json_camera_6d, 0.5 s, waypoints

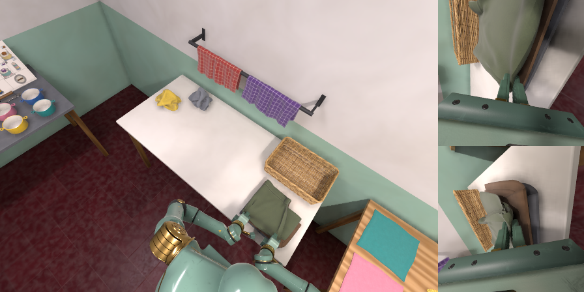R 300 490 1163, 47 -19 86, -43 80 42, 8. L 157 390 1214, 47 -19 86, -44 79 41, 8. Base. Camera 1288, 6 -51 -86
{"right": {"position": [0.300, 0.490, 1.163], "rotation": [0.770, 0.569, -0.289, -0.435, 0.799, 0.416], "gripper": 0.008}, "left": {"position": [0.157, 0.390, 1.214], "rotation": [0.765, 0.577, -0.286, -0.445, 0.795, 0.413], "gripper": 0.008}, "base": [0.000, 0.000, 0.000]}

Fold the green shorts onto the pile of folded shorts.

{"right": {"position": [0.296, 0.494, 1.164], "rotation": [0.770, 0.568, -0.291, -0.430, 0.799, 0.420], "gripper": 0.028}, "left": {"position": [0.153, 0.394, 1.215], "rotation": [0.764, 0.578, -0.286, -0.445, 0.794, 0.413], "gripper": 0.028}, "base": [0.000, 0.000, 0.000]}
